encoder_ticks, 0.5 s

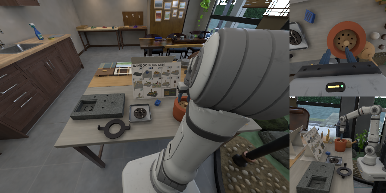R joints 37 -2 119 0 62 -23, 356 -223 179, 0 0 -100, -24 -97 0, 47. Torso joints 370. Base. Camera 3 128 606, 71 -19 -68, -27 -96 0
2469,2028,3408,2047,2757,1783,47,370,0,0,2048

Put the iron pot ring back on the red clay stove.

2266,1942,3519,2050,2731,1986,61,370,0,0,2048
